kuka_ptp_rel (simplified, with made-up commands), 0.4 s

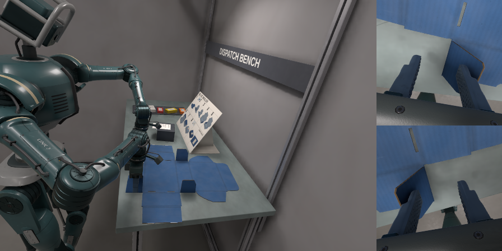R joints 66 38 -85 108 69 -89 70, 403 -134 61, -1 -3 -100, 1 -100 3, 50. L joints 92 35 -116 108 83 -67 74, 404 138 60, -1 2 -100, -1 -100 -2, 50. Torso joints 499. Base. Camera 442 -797 648, 19 89 -41, 98 -14 14

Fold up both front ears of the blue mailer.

R: PTP_REL {A1 -2.35, A2 -7.86, A3 -3.21, A4 -6.13, A5 -4.91, A6 0.05, A7 2.61}
R: GRIP(50.5)
L: PTP_REL {A1 -4.54, A2 -8.33, A3 -0.80, A4 -5.84, A5 -2.94, A6 -0.09, A7 4.51}
L: GRIP(50.3)
